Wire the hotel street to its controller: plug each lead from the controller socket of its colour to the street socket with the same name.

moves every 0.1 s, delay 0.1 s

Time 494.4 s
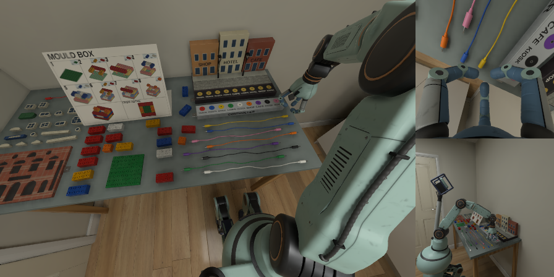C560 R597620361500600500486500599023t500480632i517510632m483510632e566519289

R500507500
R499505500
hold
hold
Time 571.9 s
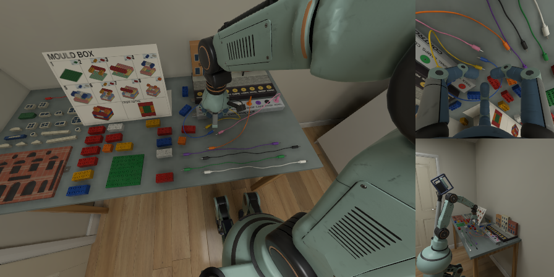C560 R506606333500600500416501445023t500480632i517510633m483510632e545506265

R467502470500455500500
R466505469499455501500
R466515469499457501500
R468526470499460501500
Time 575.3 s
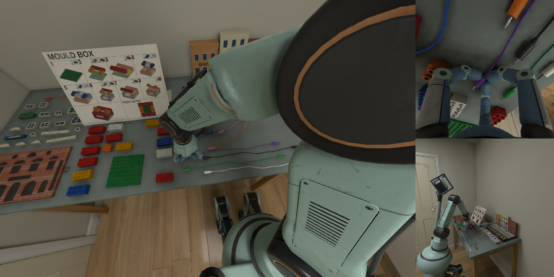C560 R481636309500600500513500401009t500485632i509506630m490507630e530512272

R500489500
R500486500
R500485500
R500485500
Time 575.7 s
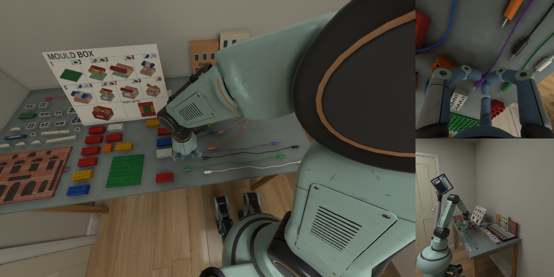C560 R481631309500600500513500401008t500486632i507507630m491508630e532510270

R500490500
hold
hold
R500500500
hold
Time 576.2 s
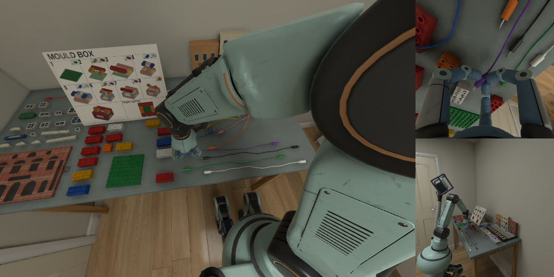C560 R481627309500600500513500401008t500486632i507507630m491508630e534509269

R500497500t500506497i496495497m505494496
R500483500t500511493i490492491m511491490
R501468501500502501500t500515489i486489486m516488485
R507458506501510503500i487489487
R515458511501519506500t500516490i486489487
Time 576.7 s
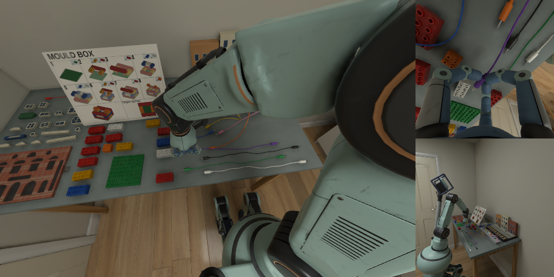C560 R481620309499600500512500401006t500486631i506506629m493508630e537507266

R523470517500525508500t500515491
R528485521499527509500m514487486
R529493522498529509500
R528497520498528509500
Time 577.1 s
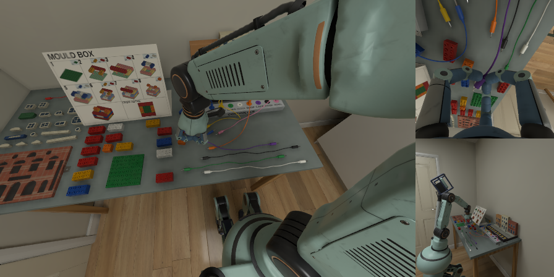C560 R490607316488599502478499402005t500487631i505507630m493508630e548504258

R526498519497527509500i487488485m515487484
R525498518496527510500
R523499518495527510500
R523499517494527510500
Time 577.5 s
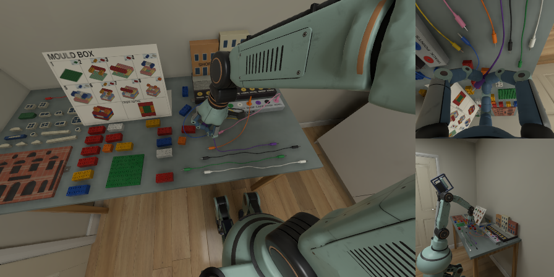C560 R501606324475597505441489420005t500487631i505506630m493508630e551503254

R522499517494526510500
R522499517493526510500
R521499516491526510500
R522499516490526511500
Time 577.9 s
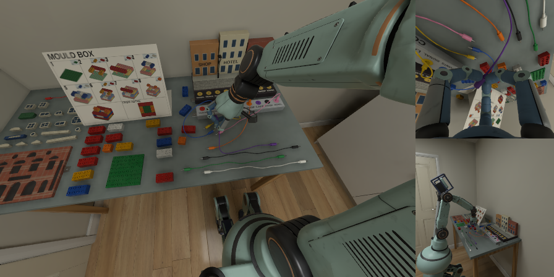C560 R510605332462592508418471451005t500487631i505506630m493508630e551503255

R522499516490525511500
R521499516489525511500
R521499516488524512500
R521499516488523512500
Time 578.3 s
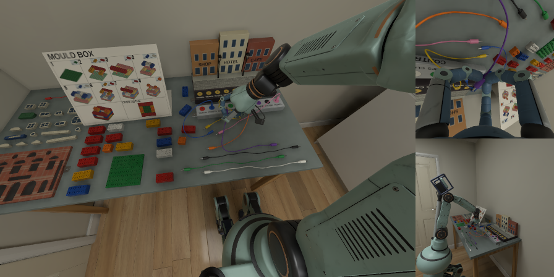C560 R519604339451586510413452490005t500487631i505506630m493508630e552504259

R522499516487523512500t500514491m514486484
R522499516486523512500
R522500516485522512500
R522500517484521513500t500516490i486488485m516487484
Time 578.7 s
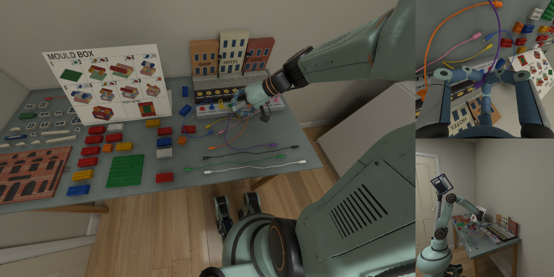C560 R528604346439578513427439529005t500487631i505506630m493508630e554506267

R522499517483520513500
R523499518483520513500
R524499519482520513500
R525500521481519513500
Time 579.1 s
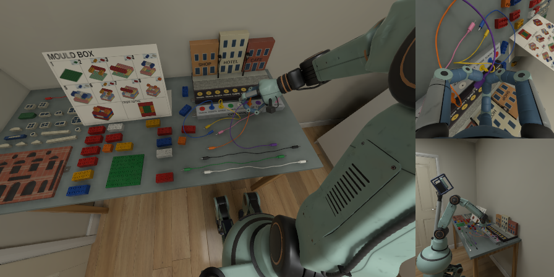C560 R538603353429569515454439564005t500487631i505507630m493508630e559510276

R525500523481518513500
R526500526481517513500
R525500531480517514500
R524503536480515514500
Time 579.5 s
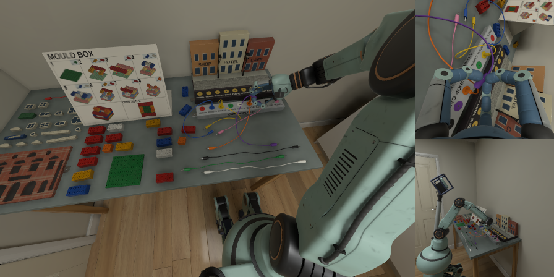C560 R549602363421559517485455588005t500488631i505507630m493508630e567518287

R520517535486511510500
R515532529492506505500
R508536516497503502500
R502532505
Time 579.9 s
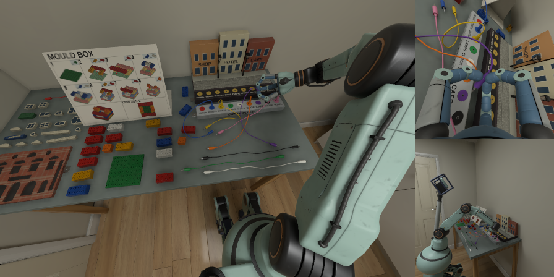C560 R557609378416551517505476597005t500488631i505507630m493508630e576532301

R499521500t500514491i487489487m514488486
R499512500t500511494i490491491m511490490
R500505500500500500500
R500503500
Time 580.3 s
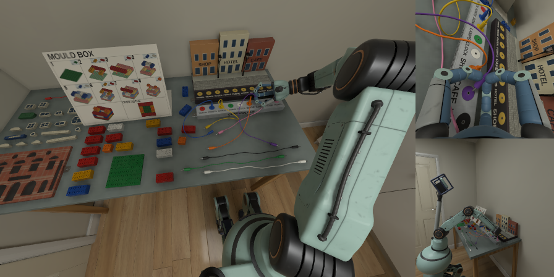C560 R558619379415550518507476597005t500487631i505507630m493508631e578537305

Rt500512493
hold
hold
hold
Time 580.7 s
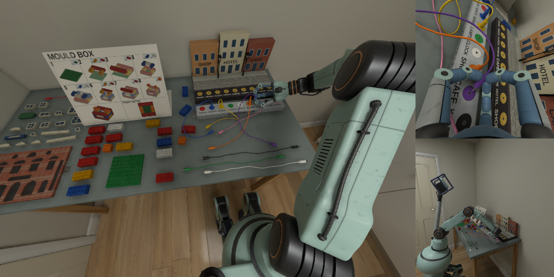C560 R558620379415550518507476597005t500487632i505507631m493508631e578538305

hold
R502501498
R505502496
R504502498
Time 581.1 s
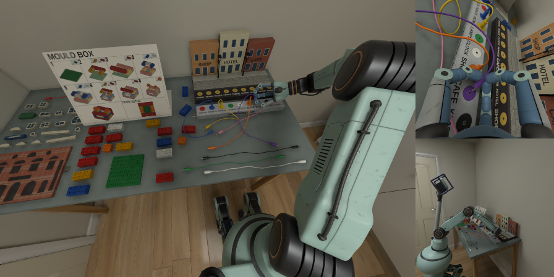C560 R558620379415550518507476597005t500487632i505507631m493508631e578538305

R501503500
R500503501
R500502501
R501502501
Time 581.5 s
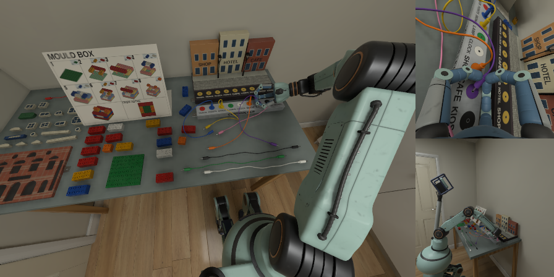C560 R559621378415550518507476597005t500487632i505507631m493508631e579538306

R502503500
hold
hold
hold
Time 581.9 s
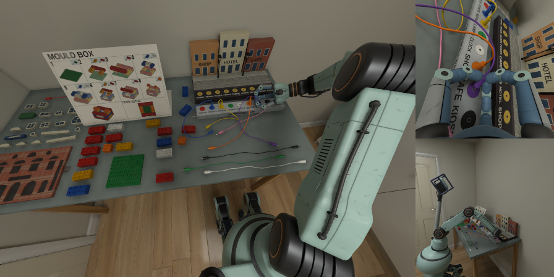C560 R560622378415550518507476597005t500488632i505507631m493508631e579539306

hold
hold
hold
R503501501498501500500t500510494i492492492m509490491
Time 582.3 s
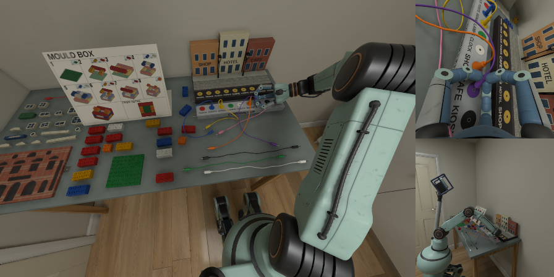C560 R560622378415550518507476597005t500488632i505507631m493508631e579539306

R506501501496502499500t500509495i494493493m507491493
R508501501495503498500t500508495
R509502501494503496500t500509495
R509503501493503494500t500510494i491492492m508490492
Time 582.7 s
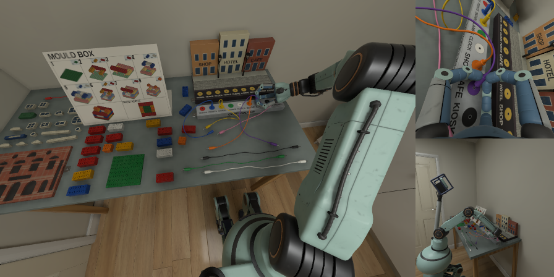C560 R561622379417552518509480598006t500487632i506507631m494509631e580539306

R509503501493503493500
R508503500494503491500m507491492
R506503500494503489500t500510494i491492493
R503502500496501488500
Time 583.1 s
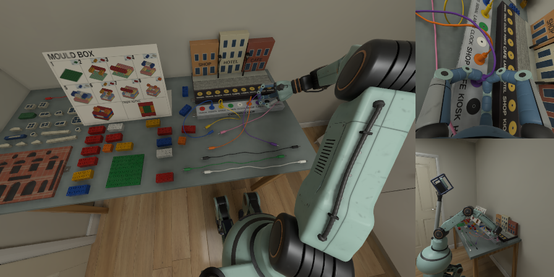C560 R564622379423562516512489599006t500486633i507507631m495509631e578537305

R502502500498500488500
R500503501499499490500
R500503501499499492500i492493494m506490493
hold
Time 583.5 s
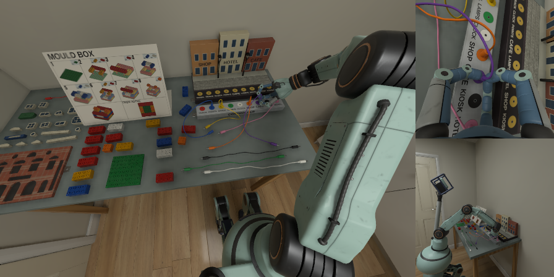C560 R565623379434574514511490599006t500486634i507507631m495509631e575533303

R500503500
R501503500500500499500
hold
Rm505491494
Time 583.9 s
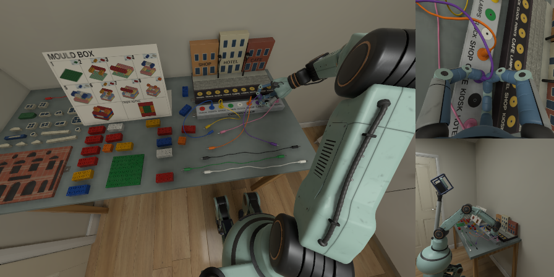C560 R565623379437576514510491599006t500486634i507506631m495509631e574532302

R500502500t500508495i496495496m502493496
R500501500499500499500t500502497i503499500m495497499
R500500500499500496500t500497499i507502502m491500502
R500500500498500491500t500497499i508502502m489500502
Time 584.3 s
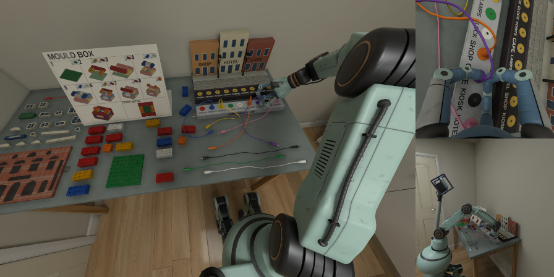C560 R565623379438577513510491599008t500485633i508507630m494509631e573532302

R498498499496500482500t500497499i508502502m491501502
R497496499494500473500t500499500i504501501m496500501
R497494500493499466500i501500500m499500500
R497493501493499465500i499500500m501500500
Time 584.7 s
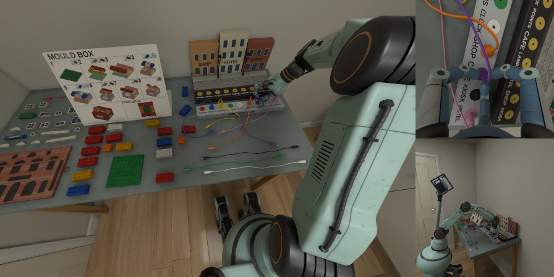C560 R565623378464593507508495600020t500482632i516509633m484509633e567528299

R498493501494500472500
R499495500496501482500
R500497500498500490500
hold
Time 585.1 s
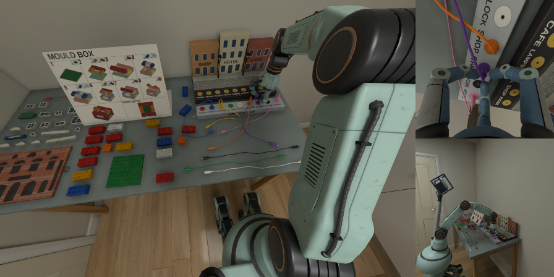C560 R566620378498600500507500600019t500483633i515509633m485509633e558525298

hold
hold
Rt500505500i496498500m505497500
R501500501
R502501501t500505500i496498500
